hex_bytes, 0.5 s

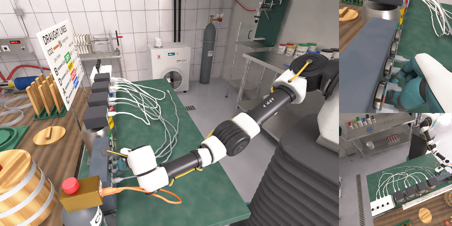R -206 556 431, -49 87 -7, -14 0 99, 3, tips 13 34 123, 16 60 125, 7 45 62, -10 43 56, -22 42 51. Base. Camera 1444, 0 56 83, 100 1 0

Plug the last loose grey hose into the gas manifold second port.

81A7FB80C7F280580CFFF7E77FC80F800800800800800800800800800800800800800800800
